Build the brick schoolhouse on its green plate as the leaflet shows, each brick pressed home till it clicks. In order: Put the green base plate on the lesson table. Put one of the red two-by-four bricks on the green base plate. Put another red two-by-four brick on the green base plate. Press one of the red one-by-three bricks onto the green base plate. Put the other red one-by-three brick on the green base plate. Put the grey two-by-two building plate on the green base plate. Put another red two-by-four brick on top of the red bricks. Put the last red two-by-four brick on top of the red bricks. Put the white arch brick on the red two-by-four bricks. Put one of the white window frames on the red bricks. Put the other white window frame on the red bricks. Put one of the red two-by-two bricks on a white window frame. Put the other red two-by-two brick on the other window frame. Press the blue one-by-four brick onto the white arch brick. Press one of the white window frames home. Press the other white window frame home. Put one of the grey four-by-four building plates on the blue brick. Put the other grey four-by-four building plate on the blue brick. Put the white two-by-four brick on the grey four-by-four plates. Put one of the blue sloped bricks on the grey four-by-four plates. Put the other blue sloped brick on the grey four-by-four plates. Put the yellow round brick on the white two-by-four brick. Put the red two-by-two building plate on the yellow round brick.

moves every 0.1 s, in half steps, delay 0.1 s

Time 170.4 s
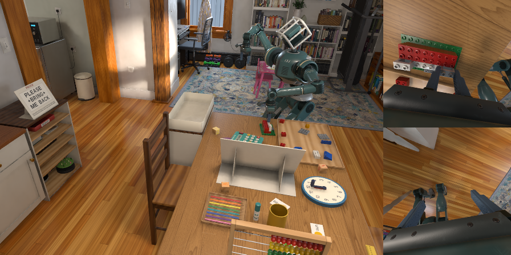C530 R623681871501600500466500594110e659622936 L647742710504600504509495599031e718672700

L502532500
L502532500
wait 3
L502536498
L502540498
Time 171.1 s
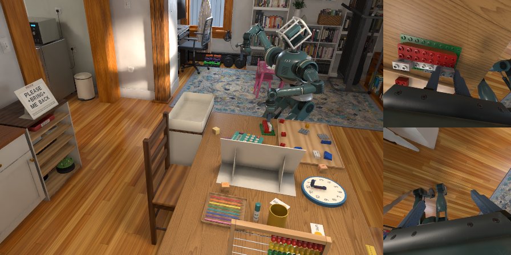C530 R623681871501600500466500594110e659622936 L647742710503600504509496599031e718673700

hold
L502534500
hold
hold
hold
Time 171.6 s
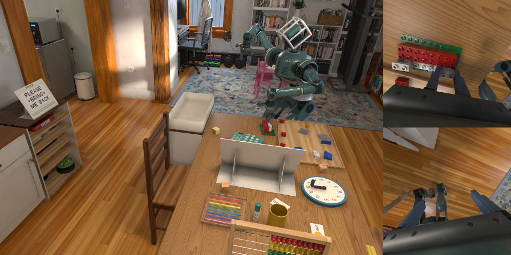C530 R623681871501600500466500594110e659622936 L646743710503600503509497600031e717673700

L502518500
L502504500504500499510
L502500500504500499507
hold
hold
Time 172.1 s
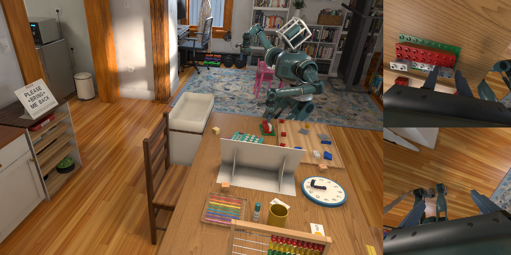C530 R623681871501600500466500594110e659622936 L647743710504600504509496600041e718673700

L500500500
L500490500
L500478500500500500500
L498472500
